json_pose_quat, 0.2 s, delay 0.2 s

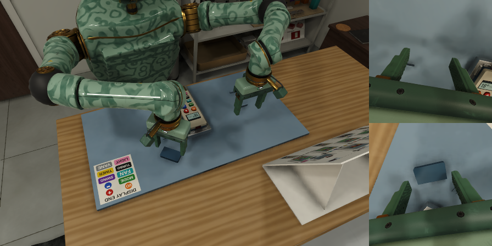R 612 -49 862, 0 0 -100, -72 -69 0, 71. L 597 233 894, 0 0 -100, -6 -100 0, 70. Base. Camera 989 -180 1468, -57 27 -78, 42 91 0
{"right": {"position": [0.612, -0.049, 0.862], "rotation": [0.001, -0.920, 0.392, -0.002], "gripper": 0.071}, "left": {"position": [0.597, 0.233, 0.894], "rotation": [0.000, 1.000, -0.028, 0.001], "gripper": 0.070}, "base": [0.000, 0.000, 0.000]}

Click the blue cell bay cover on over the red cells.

{"right": {"position": [0.611, -0.049, 0.844], "rotation": [0.003, -0.920, 0.392, 0.003]}, "left": {"position": [0.597, 0.232, 0.894], "rotation": [-0.001, 1.000, -0.028, 0.001]}}
